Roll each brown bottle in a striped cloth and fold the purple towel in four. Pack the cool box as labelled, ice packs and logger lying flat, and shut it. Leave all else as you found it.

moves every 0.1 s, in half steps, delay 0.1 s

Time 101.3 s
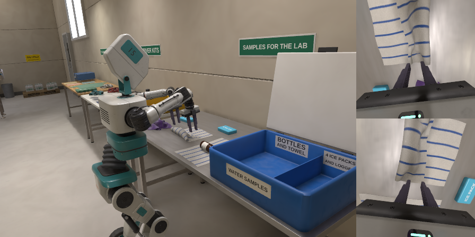C517 R520657690510599507584488552036e504576613 L489657740510599506416512447036e407601738

R501468494 L499468497
R499480497 L501480498
R499490497 L501488498
R501496498
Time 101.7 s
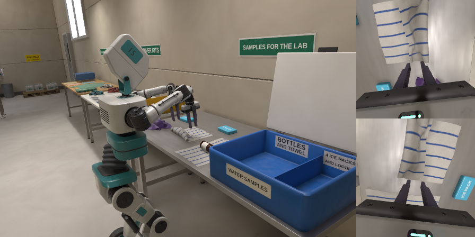C517 R520650689509599506584489553036e504573612 L489650739509599506416511447036e409598738

hold
hold
hold
R500504481 L500502481499500502500
R502506459499500502500 L502504459
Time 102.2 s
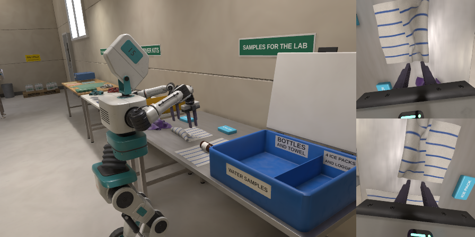C517 R520650689509599506584490553036e504573612 L489650739509599506416511447036e409597738

R505506435 L503506434499500502500
R506506419498500503500 L503508419498500503500
R506508412 L503510412
R504508411498500503500 L505510409498500503500
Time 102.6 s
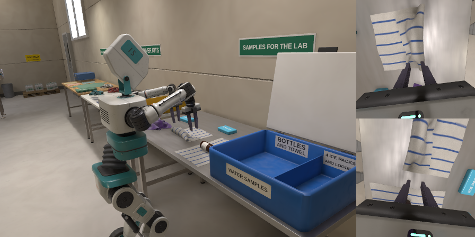C517 R521651676508600505585491553036e511568600 L489651726508600505416509447036e412598737

R504510411e525478426 L505510409498500503500
R506510412496500502500e519482427 L504510411498500503500
R505508409495500504500e519488424 L504510411498500503500e538500484
R505508409497500505500e515492422 L506508412
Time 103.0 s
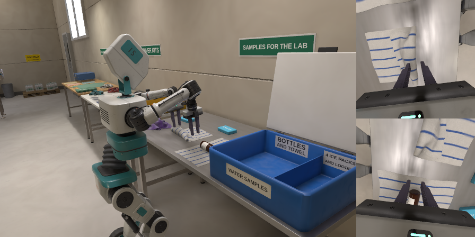C517 R522653657506600504585492553036e517563582 L490653706506600504416507447036e419600734

R506508412498500503500 L507506410496500502500
R504510411496500502500 L504510411
R504510411496500502500 L504510411498500503500
R507510410498500503500 L504510411498500503500
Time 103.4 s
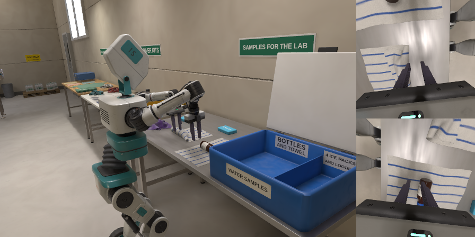C517 R523655637504600503585495553036e520562564 L491655687504600502415504447036e429601728

R507508410497500505500 L506508412
R506510412e499528415 L506510412496500502500
R504512413496500502500e496536412 L506512412
R504518413e491546412 L506518414
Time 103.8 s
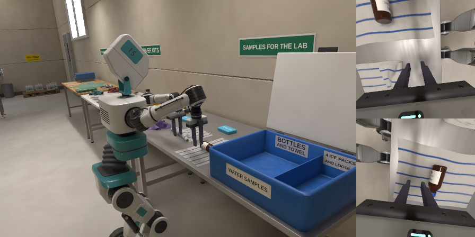C517 R524657617502600502585498553036e520566545 L492657667502600501415502447036e439602720

R504524418498500503500e488552417 L507526417499500502500
R503534424e484554424 L507534424
R503542434e482544442 L508540434
R502544447e484538457 L508544446
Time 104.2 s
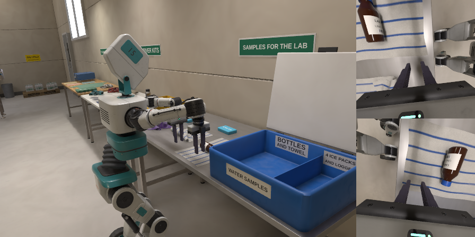C517 R524663599500600501585500553036e517577526 L493663649500600501416500447036e449605708

R501542465e491534473 L504542463
R501540479e495528485 L504538479
R501530491e499518494 L501530491
R499520497e502510501 L501520498
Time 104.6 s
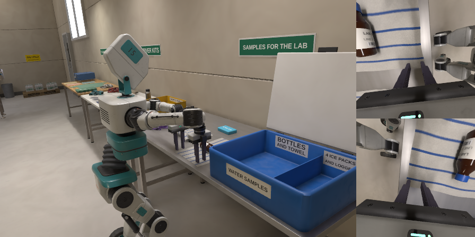C517 R525672591500600500585500553036e514584519 L494672640500600501415500447036e452610702

R499512502 L500512500
L499508502
R500504500
hold
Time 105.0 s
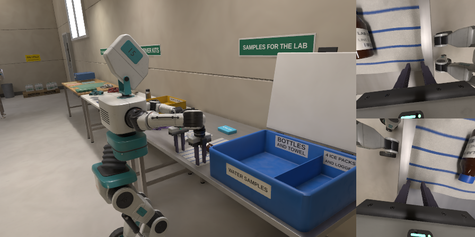C517 R525675590500600500585500553036e514585519 L494675640500600500415500447036e452611702

hold
R500504500500500500497 L500502500499502502497
hold
R500502500 L500502500500500500500
L500502500500500500497
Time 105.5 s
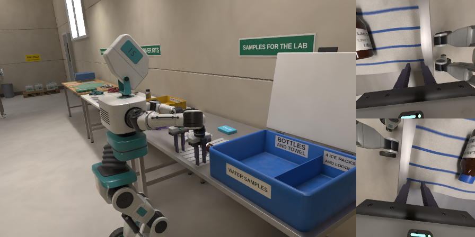C517 R525675590500600500585500553036e514585519 L494675640500600500415500447034e452611702

R500502500500500500497
R500502500500500500497 L499502502500500500497
hold
R500502500500500500497 L499502502500500500497
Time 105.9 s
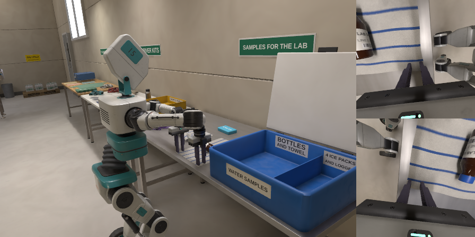C517 R525675590500600500585500553031e514585519 L494675640500600500415500447028e452611702

hold
R500502500500500500497 L500502500502500501497
hold
R500502500500500500497 L500502500500500500497
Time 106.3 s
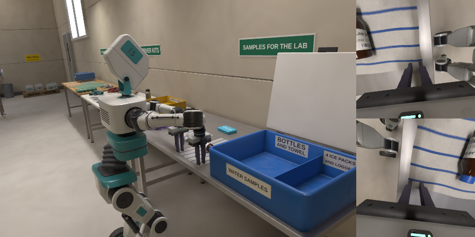C517 R525675590500600500585500553025e514585519 L494675640500600500415500447023e452611702

hold
R500502500500500500497 L502502501500500500497
hold
R500502500500500500497 L499502502500500500497
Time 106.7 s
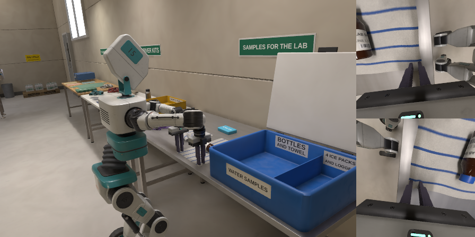C517 R525675590500600500585500553020e514585519 L494675640500600500415500447018e452611702

hold
R500502500499502502497 L500502500500498500497
hold
R499504497500500500497 L499502502500500500497
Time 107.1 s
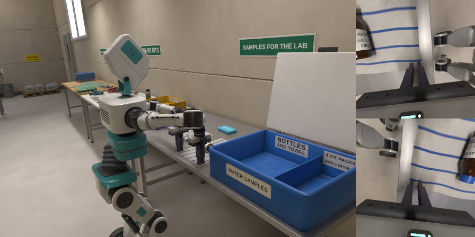C517 R525675591500600500585500553015e514585520 L494675640500600500415500447013e452611702

hold
R499502497500500500497 L499502502502500501497
hold
R501504498500500500497
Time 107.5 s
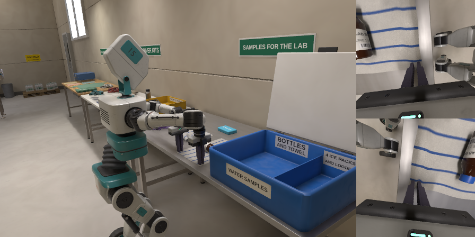C517 R525675590500600500585500553009e514585519 L494675640500600500415500447011e452611702

hold
R500504500499500502497 L500502500500500500497
hold
L502502501500500500497
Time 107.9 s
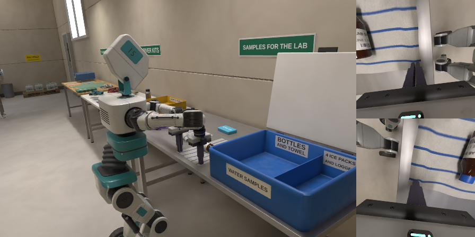C517 R525675591500600500585500553000e514585519 L494675640500600500415500447005e452611702

hold
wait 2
R501504498 L502502501
R504504500 L503502502
R505504503 L507502504
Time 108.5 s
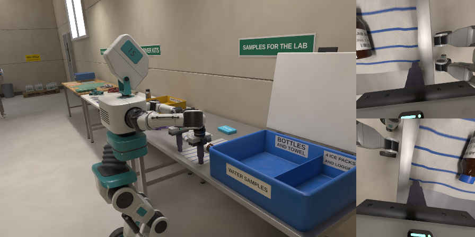C517 R525675591500600500585500553000e514585519 L494675640500600500415500447000e452611702

R507504504 L508502505
R508504503 L507502504
R508504503 L507502504
R507504504 L507502504
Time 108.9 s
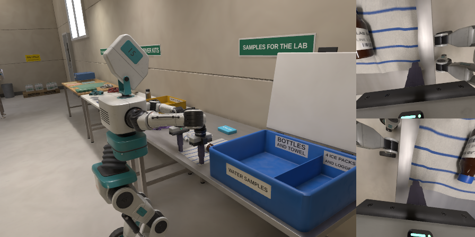C517 R526675591499600500585500553000e515585520 L495675641500600500415500447000e452611702

R507504504 L508502505
R507504504 L508502505
R506504501 L507502504
R504504500
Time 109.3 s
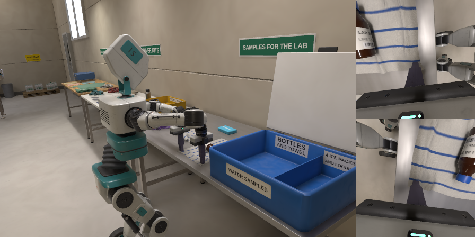C517 R527675592500600500585500553000e516585521 L497675642500600500415500447000e452611702

R503504502 L503502502
R502504501
hold
hold
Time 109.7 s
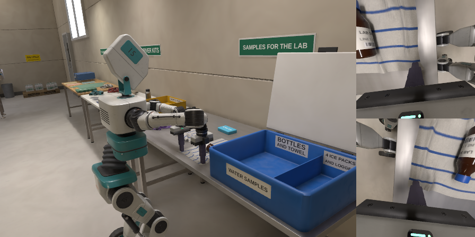C517 R528675592500600500585500553000e516585522 L497675642500600500415500447000e452611702

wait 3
R500496500 L502492501
R501488503 L503486502
R501488503 L503488499
hold
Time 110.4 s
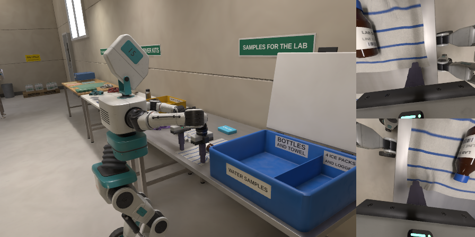C517 R528673593499600500585500553000e516585522 L498673642500600500415500447000e452610702

hold
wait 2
R504496505500500500540 L505496503500500500540
R509494508500500500540 L510492506500500500540
R510494511500500500540 L512494507500500500540
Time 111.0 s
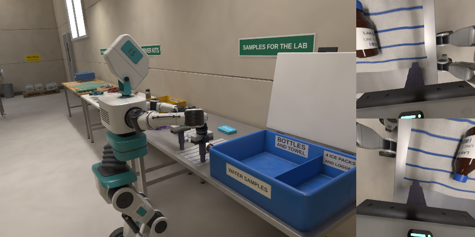C517 R528673593499600500585500553000e516584522 L498672642500600500415500447000e452609702

R507498507500500500540 L508498505500500500540
R504500505500500500540 L507500504500500500540
R503500502500500500522 L503500502500500500526
hold
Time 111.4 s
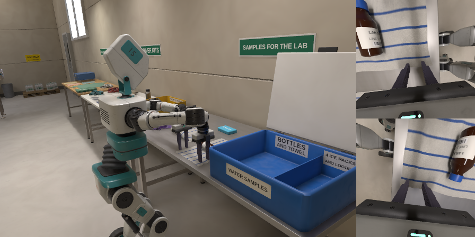C517 R530672595499600500585501553052e517584524 L500672644500600500415500447048e453609702

L500500500
R500500500
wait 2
R497500498 L497500498
R493502496 L492502495
R487502494 L486504492
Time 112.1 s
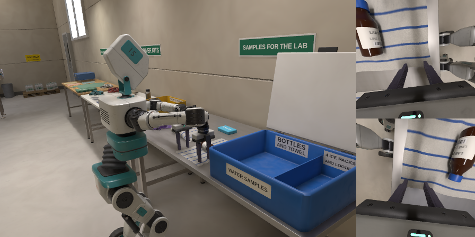C517 R530672595499600500585501553056e517584524 L500672643500600500415500447055e453609702

R482504491 L485504490
R486508492 L486508492
R492512495 L490512494
R497514498 L497514498
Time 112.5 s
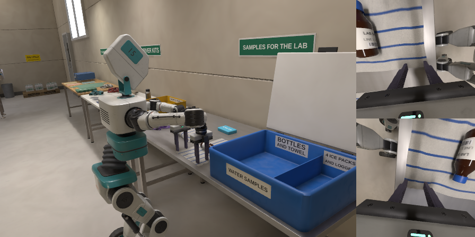C517 R527673593500600500585500553056e516585522 L497673642500600500415500447055e452610702

R498512499 L500512500
R500508500 L500508500
R500504500 L498504499
hold
